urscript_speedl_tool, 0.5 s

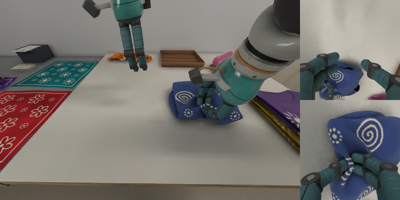R 151 207 207, 0 94 35, 0 -35 94, 4, tips 0 -10 144, 12 11 145, -12 11 146. L -26 111 284, 13 99 10, 0 -11 99, 39, tips 0 28 146, 12 -27 147, -12 -27 147. Base. Head 0 42. Camera 1049, 0 67 74, 100 0 0

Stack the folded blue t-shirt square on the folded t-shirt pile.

speedl(in_tool([0.000, 0.000, -0.006, 0.08, 0.00, 0.01]), a=5) # right
rq_move(190) # right
set_thumb([0.000, -0.014, 0.000]) # right
set_index([0.000, 0.015, 0.000]) # right
set_middle([0.000, 0.015, -0.001]) # right
speedl(in_tool([-0.007, -0.011, 0.002, -0.04, 0.00, 0.00]), a=5) # left
rq_move(176) # left
set_thumb([0.000, 0.000, 0.000]) # left
set_index([0.000, 0.000, 0.000]) # left
set_middle([0.000, 0.000, 0.000]) # left
set_base([0.000, 0.000, 0.000])
set_head([0.00, 0.00])
